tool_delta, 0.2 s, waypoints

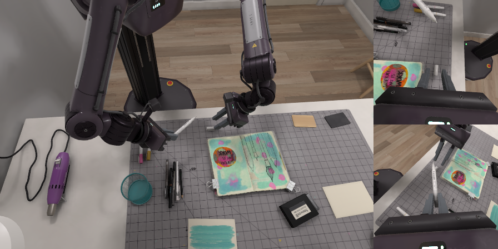R -41 589 273, 58 77 27, 64 -22 -74, 10. L 120 656 358, -55 84 -5, -9 0 100, 29. Camera 718, 1 88 47, 100 -1 0

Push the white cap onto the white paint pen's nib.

R500500500500500501490 L497500507500500500500
